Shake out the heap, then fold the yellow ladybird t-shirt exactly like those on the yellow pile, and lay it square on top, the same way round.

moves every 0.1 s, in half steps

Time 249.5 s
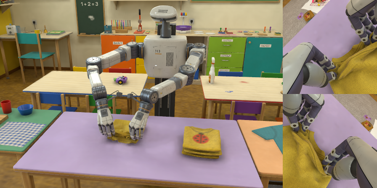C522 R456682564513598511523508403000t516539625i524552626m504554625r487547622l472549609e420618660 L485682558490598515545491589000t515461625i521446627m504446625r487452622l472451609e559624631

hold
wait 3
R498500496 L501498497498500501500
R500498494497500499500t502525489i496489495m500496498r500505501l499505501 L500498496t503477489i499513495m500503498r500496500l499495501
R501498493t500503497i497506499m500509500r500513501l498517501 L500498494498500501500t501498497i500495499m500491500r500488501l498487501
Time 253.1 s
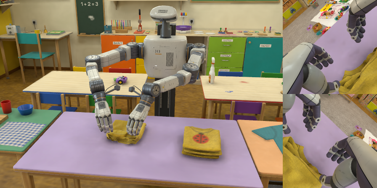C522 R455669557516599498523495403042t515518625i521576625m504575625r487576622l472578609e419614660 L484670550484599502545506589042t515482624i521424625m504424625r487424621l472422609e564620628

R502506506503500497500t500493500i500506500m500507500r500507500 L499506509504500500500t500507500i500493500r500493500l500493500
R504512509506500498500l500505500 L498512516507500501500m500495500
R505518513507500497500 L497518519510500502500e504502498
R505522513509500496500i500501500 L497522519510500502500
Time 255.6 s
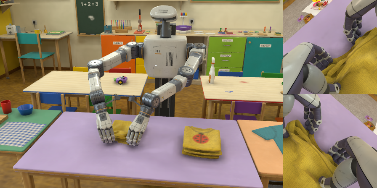C522 R456686562519598511522507403047t515515625i521577625m504577625r487578622l472581610e423622658 L484686556484598514545495589048t515486624i521423625m504423625r487422621l472420609e558626632

R500504504510500502500t500504500i500495500m500495500r500495500l500497500 L502504504i500505500m500505500r500505500l500505500
R498504505507498501500t500504500i500495500m500495500r500495500l500497500 L500504504501500497500t500501500i500505500m500505500r500505500l500505500
R499504507t500505500i500495500m500495500r500495500l500496500 L502504504503500497500t500501500i500505500m500505500r500505500l500505500
R499504507503500501500t500505500i500495500m500495500r500495500 L502504504i500505500m500505500r500505500l500505500
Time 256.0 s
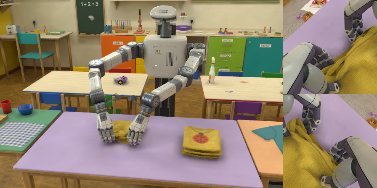C522 R456686563518597516523512403037t515519625i521571625m504571625r487572622l472577610e425621657 L484686557485598516545493589040t515484624i521429625m504429625r487428621l472427609e557626632

R499504507t500505500i500495500m500495500r500495500l500496500 L500504506504500498500i500505500m500505500r500505500l500505500
R500504506504500500500t500505500i500495500m500495500r500495500l500496500 L501504508i500505500m500505500r500505500l500505500
R500504506504500500500t500506500i500495500m500495500r500495500l500496500 L500502506504500498500i500505500m500505500r500505500l501505500
R500504506t500506500i500495500m500495500r500495500l500495500 L502504506i500505500m500505500r500505500l501506500
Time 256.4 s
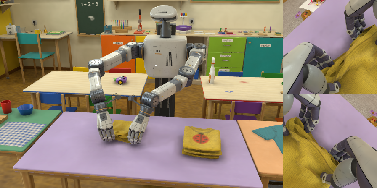C522 R456686564517597518523514404025t515524625i521565626m504565625r487566622l472572610e424621657 L485687558486597518545490589034t515484624i521435625m504435625r487435621l472433609e558626631

R499504507503500501500t500506500i500495500m500495500r500495500l501495500 L502502506504500498500i500505500m500505500r500505500l500506500
R499504507t500507500i500494500m500495500r500495500l501494500 L502504506i500505500m500506500r500505500l500505500
R500504506503500501500t500507500i500494500m500495500r500495500l500494500 L502502506504500498500i500505500m500505500r500505500l500505500
R499506507504500500500t500507500i500493500m500495500r500495500l500494500e499494503 L502504506i500506500m500506500r500505500l500506500
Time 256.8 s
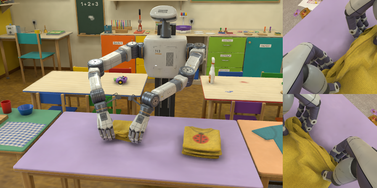C522 R456686565517597519523515404015t515530625i521559626m504560626r487559622l473564610e423621658 L485687560487597520545488589028t515485624i521441626m504442626r487441621l472440609e559626631

R499506507t500508499i500493499m500494500r500495500l500494500e498492501 L502502506504500498500i500506500m500506500r500505500l500505500
R499506507t500510499i500491499m500494500r500495500l500494500 L502504506i500506500m500506500r500505500l500506500
R499508507503500501500t500504498i500491498m500493499r500495500l500494500 L502504504504500498500i500507499m500506499r500505500l500506500
R499508507i499493499m500493499r500494500l500494500 L502504504i500507499m500506499r500505500l500506500
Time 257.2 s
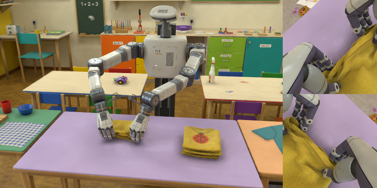C522 R456686566517596521523517404007t516532626i522555627m504555627r487553622l472557610e423619658 L486687561488597522545486588022t516485624i521448626m504448626r487447622l472448610e559626631

R499508507503500501500i499497499m500492499r500494500l500494499 L500502504t500490499i500503499m500502499r500506500
Rt500509498i499495498m500498498l500494499 L502502504502500499500t501477497i499508497m500504498
Rt501521494i499490496m501496497 Lt502467492i499513494m501507496
Rt502532489i499485494m501494496 Lt502467490i499513494m501510496
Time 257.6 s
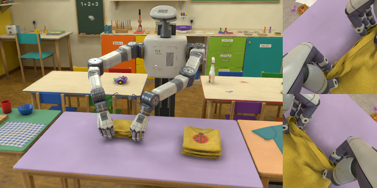C522 R456686567516596522523518404006t516530625i521551626m504551625r487548622l472549609e423619658 L486687562488597523545484588005t516474624i519456623m504452625r487453622l472451610e560626631

Rt503536485i498483492m501492495 Li500513493m501510496
Rt503536485m501491495 Lt503469489
Lt503470489
hold
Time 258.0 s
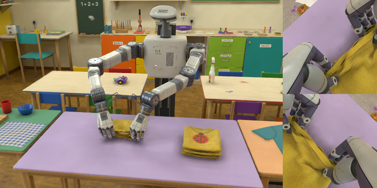C522 R456686567516596522523518404004t516533625i523552626m505552626r487549623l472549609e423619658 L486687562488597523545485588003t516472624i520454624m508453625r487453622l472451609e560626631

Ri496481491
Rm500490495
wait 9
Lt502471489
hold
hold
hold
hold
hold
hold
hold
R498502501 L499500498
R499496503 L500494500
R499486503 L500484500498500501500
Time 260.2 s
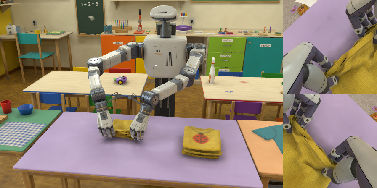C522 R456685568516596522523518404003t516533625i524552626m504552626r487549623l472549609e422619658 L486686562488597523545484588003t516471624i521454624m508453625r487453622l472451609e560626631

R500478504 L501476502
R500472506497500499500 L502472504498500501500t502471489
R499472507 L503472507496500502500
R499472507495500498500 L503472507
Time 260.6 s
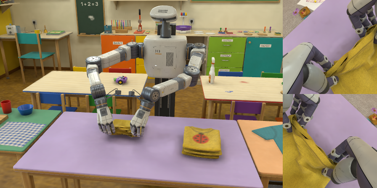C522 R456680569517596521523517404003t516534625i524552626m504552626r487549623l472549609e420617660 L486680563487597521545487588003t516471624i521453624m508453625r487453622l472451609e565625629

R500472506495500498500 L502472506496500502500e523484488
R500472506493500499500 L500472506496500502500
R499472509493500499500 L501472508496500502500
R500474511492500497500 L503472507497500503500
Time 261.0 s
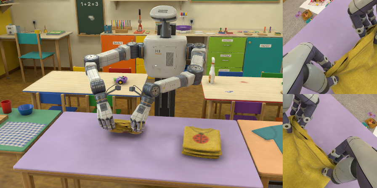C522 R456674570518597516523511403003t516534625i524552626m504552626r487549623l472549609e417615663 L486675564486597518545490589003t516471624i521453624m508453625r487453622l472451609e570622627

R499474509492500497500 L503474507495502504500
R499478507493500499500 L503480507494500502500
R500484504493500499500 L500486506496500502500
hold
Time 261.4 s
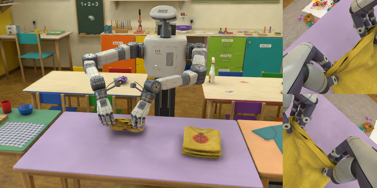C522 R456671571519598511523506403003t516534625i524553626m504552626r487549623l472549609e413613667 L487671565485598515545493589003t516471624i521453624m508453626r487453622l472451609e575621625

R498498501 L500498500
L500500500
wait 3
R501498502 L501498502
R500496506 L500496506498500501500
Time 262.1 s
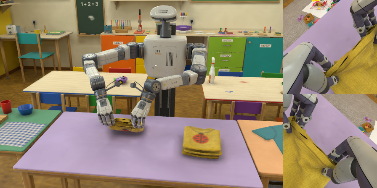C522 R456670572519598511523506403003t516534625i524553626m504552626r487549623l472549609e413613667 L487671566485598515545493589003t516471624i521453624m508453626r487453622l472451609e575621625

R499492509497500499500 L502492510
R501490513496502500500 L503490512496500502500
R502486514496502500500 L504488514496498502500
R502486516496502500500e485484517 L504486516496498502500
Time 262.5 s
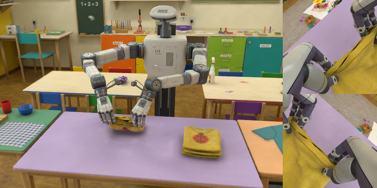C522 R456668574519598508522504403003t516534625i524553626m504552626r487549623l472549609e411612670 L487669568484598513545496589003t516471624i521453624m508453626r487453622l472451609e578620625

R503482518495502498500 L503482518496498502500
R504480520495502498500 L504478520494498502500e524488496
R503478523495502498500 L505476522493498503500e529484497
R504474524493502499500 L507474523493498503500
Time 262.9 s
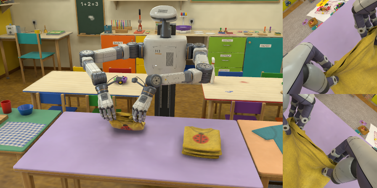C522 R457664578521598504521500402003t516534625i524553626m504552626r487549623l472549609e407609674 L488665572482598509543500590002t516471624i521453624m508453626r487453622l472451609e583618624

R506472524490502498500 L507472523493498505500
R507466523490502498500 L507468523493498505500
R508464525490502498500 L508464525491498504500
R510460524488504498500 L510460524489496505500
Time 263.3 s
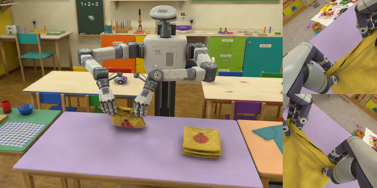C522 R458659582522598498519494402003t516534625i524553626m504552626r487549623l472549609e404608680 L489659576479598504542506590002t516471624i521453624m508453626r487453622l472451609e589616624

R512458523488504496500 L514458522489496505500
R516456522488504496500 L517458521489496505500
R517458519488504498500i495480491 L519456518489496505500
R517458515488504498500 L519456514489496505500e526480500
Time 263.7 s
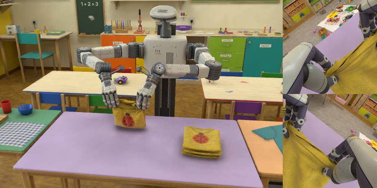C522 R461649586523596488516484403003t516534625i524553626m504553626r487549623l472549609e401606686 L492650580475597494539516591002t516470624i521453624m508453626r487453622l472451609e595614623

R519460509488504498500 L521460509489496505500e529480501
R521462504488504498500 L521464504489496505500e527482502
R525464498488504498500 L525464498489496505500
R528462495488504496500 L528462495489496505500
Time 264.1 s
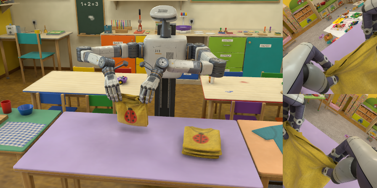C522 R465641587524595479513476404003t516535625i524554627m504553626r487549623l472549609e400604687 L496641581472595485535524590002t516470624i521453624m508453626r487453622l472451609e601610624

R532464493488504498500 L532464493491496504500
R534464492488504498500 L534466492491496504500
R537466491488504498500 L537468491491496504500
R537470491488502498500 L539470490488498503500
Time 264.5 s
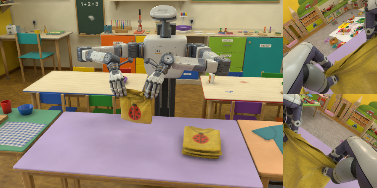C522 R471635586524593472510469406003t516535625i524554627m504553626r487549623l472549609e402604684 L502635579470593479532531589002t516470624i521453624m508453626r487453622l472452609e608609625

R537474491489502500500 L539472490490498502500
R539476490491502499500 L538476488493498503500
R538480488491502499500 L538480486493498503500
R538484486493502499500e516494472 L538484486493500503500e536496509
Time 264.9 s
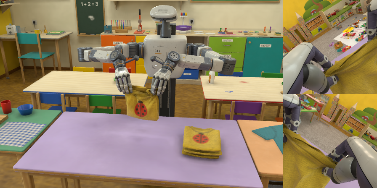C522 R480629583524590464509462408003t516535625i524554627m504553626r487549623l472549609e405604679 L511629576469591471530538587002t516470624i521453625m508452626r487453622l472451609e615608627

R537484485493502499500 L538484486494500502500e538490512
R539482484493502499500 L539484484494500502500
R541486483494502500500 L540486481494500502500
R540486481494502500500 L541486479494500502500
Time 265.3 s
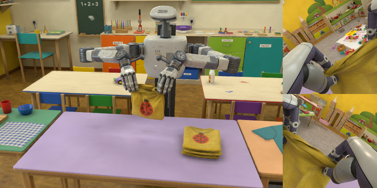C522 R488626580524588460507457410003t516535625i524554627m504553626r487549623l472549609e409603672 L519626573467589468530542586002t516470624i521453625m508452626r487453622l472451609e622607630

R541488479494502500500 L542486476494500502500
R540488477495502498500 L542488476494500502500
R542488476495502498500e529492466 L540490477494500500500
R542488476496500500500e533492465 L542490476
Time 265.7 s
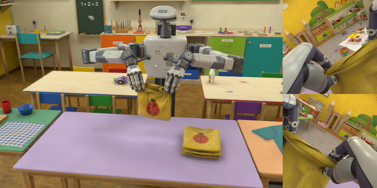C522 R496623575524587457506454411003t516535625i524554627m504553626r487549623l472549609e415602665 L527623568466587464529546584002t516470624i521453625m508452626r487453622l472451609e629608633

R542490476494500500500e530498468 L541490474496500502500
R541492474 L543492473496500502500
R539496475496502500500 L541496474496500502500
R539496475496502500500 L541496474494500502500
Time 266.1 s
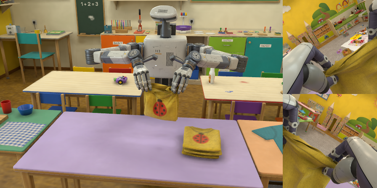C522 R505621569524585454506451413003t516535625i524554627m504553626r487549623l472549609e421602658 L536622563466586462529548583002t516470624i521452625m508452626r487453622l472451609e634607636

R539498475496502500500 L539496475
R539498475496502500500 L541498474496500502500
R540498477494502500500 L539498475496500502500e518496512
R538500477493502499500e535500475 L539500475494500502500e520496511
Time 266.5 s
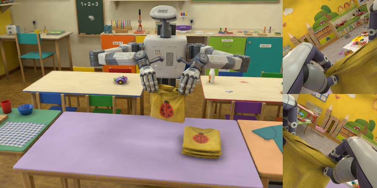C522 R513621564523584451505449414003t516535625i524554627m504553627r487549623l472549609e429603652 L544621557464584460528551581002t516470624i521452625m508452626r487453622l472451609e639608638

R539500475 L539500473494500502500
R539500475496502500500 L539502473496500502500
R539502475496504500500 L540502472496500502500
R539500473496504500500 L540500472496500502500
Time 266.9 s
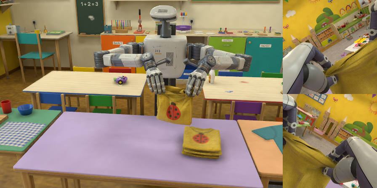C522 R521621559523582448503446416003t516536625i524554627m504553627r487549623l472549609e437604647 L551621552463583457528554580002t516470624i521452625m508452626r487453622l472451609e642608641

R539500473496502500500 L540500472494500502500
R539498473496502500500 L539500473
R539500473496502500500 L538500471496500500500
R538500471496502500500 L538500471
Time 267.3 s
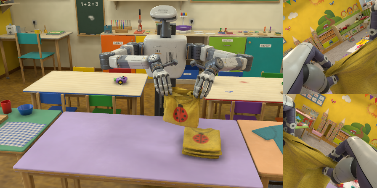C522 R529621553522581445502444417003t516536625i524554627m504553627r487549623l472549609e446605643 L560621546463581455528556578002t516470624i521452625m508452626r487453622l472451609e644608643

R536500472496502500500e543496484 L535498470496502502500e503498501
R535500470 L537498469e505490502
R535500470497502499500 L535500470e502488499
R533500469 L534500468
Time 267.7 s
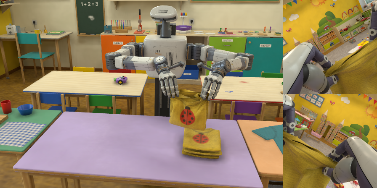C522 R536621547522580444501442418003t516536625i524554627m504553627r487549623l472549609e455604639 L567621540462580454528558577002t516470624i521452625m508452626r487453622l472451609e645607643

R531500470500502500500 L530502468
R529502471500502500500 L528502469
R525502472 L525504472500502500500
R523504473498502501500 L525504472
